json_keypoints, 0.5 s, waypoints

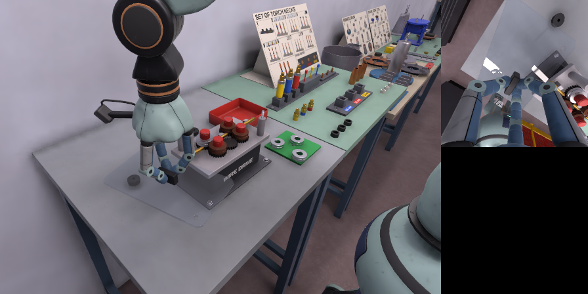R 382 273 142, 0 0 -100, 22 -98 0, 5, tips 0 -15 146, 7 6 143, -3 6 145. Base. Camera 68 484 467, 54 -60 -59, -73 -68 3
{"arm": {"points": [382.1, 273.6, 261.5, 379.6, 285.5, 141.5, 385.1, 261.1, 141.5], "thumb": [0.0, -15.3, 145.6], "index": [6.9, 6.3, 142.9], "middle": [-3.0, 6.2, 145.1]}, "base": [0.0, 0.0, 0.000]}

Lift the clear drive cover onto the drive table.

{"arm": {"points": [376.7, 295.6, 149.5, 377.5, 320.7, 29.6, 377.2, 271.4, 29.4], "thumb": [1.0, 14.7, 124.6], "index": [-20.4, -11.8, 117.2], "middle": [22.0, -18.9, 117.1]}, "base": [-0.4, 0.4, 0.000]}
